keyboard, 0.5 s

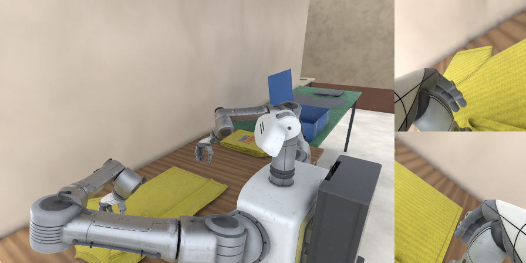R 22 617 1166, 0 100 0, -77 0 64, 38, tips 14 24 134, 25 77 135, 6 78 135, -11 78 131. L -345 695 838, 0 100 0, 91 0 -42, 35, tips 14 -25 134, 25 -76 136, 7 -77 136, -11 -77 131. Base. Camera 741, -1 36 93, 100 2 0

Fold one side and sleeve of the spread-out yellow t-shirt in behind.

L> f24
